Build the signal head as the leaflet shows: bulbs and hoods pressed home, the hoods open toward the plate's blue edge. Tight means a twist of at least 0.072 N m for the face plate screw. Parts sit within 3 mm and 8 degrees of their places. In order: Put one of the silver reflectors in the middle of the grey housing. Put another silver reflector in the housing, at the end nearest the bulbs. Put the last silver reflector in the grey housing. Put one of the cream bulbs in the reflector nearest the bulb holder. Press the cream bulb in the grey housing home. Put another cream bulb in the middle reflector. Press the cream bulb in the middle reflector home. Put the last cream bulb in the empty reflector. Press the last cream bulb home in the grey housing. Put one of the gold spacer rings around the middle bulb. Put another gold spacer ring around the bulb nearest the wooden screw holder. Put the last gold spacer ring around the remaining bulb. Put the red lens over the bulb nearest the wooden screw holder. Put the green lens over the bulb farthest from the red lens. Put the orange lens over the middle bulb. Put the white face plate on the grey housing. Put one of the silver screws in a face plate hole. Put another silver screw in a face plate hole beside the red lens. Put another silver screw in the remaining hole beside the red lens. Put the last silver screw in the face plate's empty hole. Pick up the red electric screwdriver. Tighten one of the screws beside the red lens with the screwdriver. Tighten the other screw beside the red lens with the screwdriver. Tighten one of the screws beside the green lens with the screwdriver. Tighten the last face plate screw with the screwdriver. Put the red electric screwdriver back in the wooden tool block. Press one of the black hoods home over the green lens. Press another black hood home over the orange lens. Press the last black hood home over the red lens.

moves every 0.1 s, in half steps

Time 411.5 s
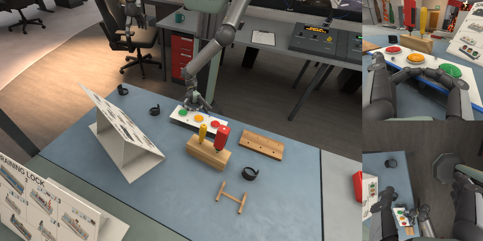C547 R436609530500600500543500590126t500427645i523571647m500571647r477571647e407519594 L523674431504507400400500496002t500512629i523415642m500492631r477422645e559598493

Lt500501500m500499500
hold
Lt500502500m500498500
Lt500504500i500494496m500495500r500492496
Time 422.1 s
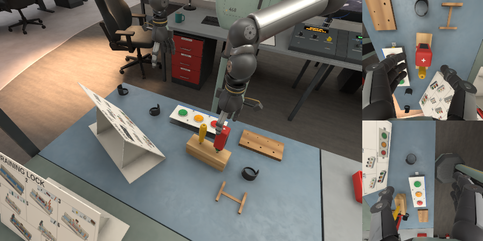C547 R480609454500600500543500590126t500427645i523571647m500571647r477571647e451518519 L544624364500600500445500416072t500548645i523458647m500458647r477457647e604532404

Lt500499500i500502500m500502500r500503500
Lr500501500
Lt500498499r500502500
Lt500496499r500501500
hold
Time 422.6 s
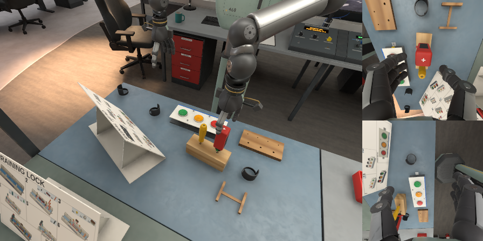C547 R480609454500600500544500590126t500427645i523571647m500571647r477571647e451518519 L544624364500600500445500416068t500545645i523459647m500459647r477459647e604532404

Lt500499500i500501500m500501500r500501500
Lt500495500i500503500m500503500r500503500
L504498502t500498500i500501500m500501500r500500499
Li500499500m500499500r500499500
Li500499500m500499500
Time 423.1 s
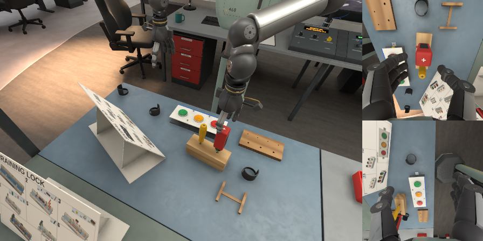C547 R480609454500600500543500590126t500427645i523571647m500571647r477571647e451518519 L544624364500600500445500416063t500542645i523461647m500461647r477460646e604532404

Lr500499500
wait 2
L505514497
L507532493
L508546495
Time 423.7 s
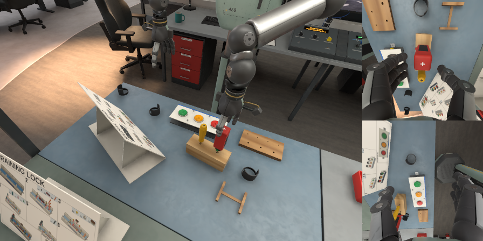C547 R480609454500600500543500590126t500427645i523571647m500571647r477571647e451518519 L544629362500600500445500417064t500542645i523460647m500460647r477459646e604534403

L506554498
L503560501
L502560503498498501500
L502558503
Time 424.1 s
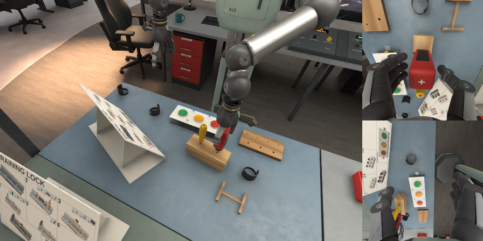C547 R480609454500600500543500590126t500427645i523571647m500571647r477571647e451518519 L545642362500600500446500416064t500542645i523460647m500460647r477459646e603542403

L504556502
L503546501
L503534501500500500500
L504518502
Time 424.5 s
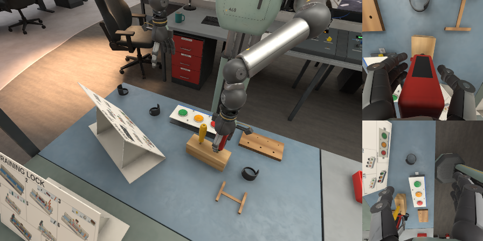C547 R480609454500600500543500590126t500427645i523571647m500571647r477571647e451518519 L545652362500600500446500416064t500542645i523460647m500460647r477459646e601549403

hold
hold
hold
hold
L503498501t500498500i500502500m500502500r500502500
